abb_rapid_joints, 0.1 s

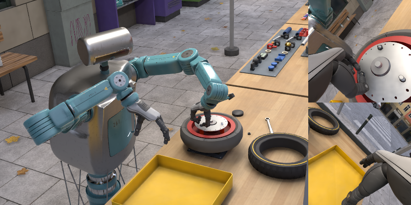R joints 150 66 -104 127 92 -84 61, 447 -262 265, 0 0 -100, 100 0 0, 96, tips 15 -12 123, 21 106 124, 4 106 125. L joints 116 6 -108 63 130 -114 -147, 487 96 122, 0 0 -100, 93 -37 0, 8, tips 18 -30 106, 18 -64 108, 6 -43 74. Torso joints 221. Base. Camera 1081 -1378 1020, -43 79 -44, 89 45 -8
T_ROB_R: MoveAbsJ [150.4,65.7,-104.5,126.9,91.6,-84.1,60.8], vmax, fine, tool0;
T_ROB_R: g_MoveTo 96.0;
T_ROB_R: Set_thumb [15.1,-12.1,123.1];
T_ROB_R: Set_index [21.2,105.7,124.2];
T_ROB_R: Set_middle [4.1,106.4,125.3];
T_ROB_L: MoveAbsJ [116.0,6.4,-108.3,62.6,130.2,-113.9,-146.6], vmax, fine, tool0;
T_ROB_L: g_MoveTo 8.4;
T_ROB_L: Set_thumb [17.8,-30.0,106.5];
T_ROB_L: Set_index [18.0,-63.5,108.0];
T_ROB_L: Set_middle [6.4,-43.4,74.0];
Set_torso [221.1];
Set_base [0.0,0.0,0.0];

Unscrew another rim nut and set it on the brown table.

T_ROB_R: Set_thumb [15.0,-12.0,123.1];
T_ROB_R: Set_index [21.2,105.6,124.3];
T_ROB_L: MoveAbsJ [115.3,6.5,-108.4,62.9,129.6,-113.2,-146.5], vmax, fine, tool0;
T_ROB_L: g_MoveTo 8.8;
T_ROB_L: Set_thumb [17.8,-29.5,106.8];
T_ROB_L: Set_index [18.0,-63.7,108.2];
T_ROB_L: Set_middle [6.6,-43.6,74.1];
Set_base [0.0,0.2,0.0];
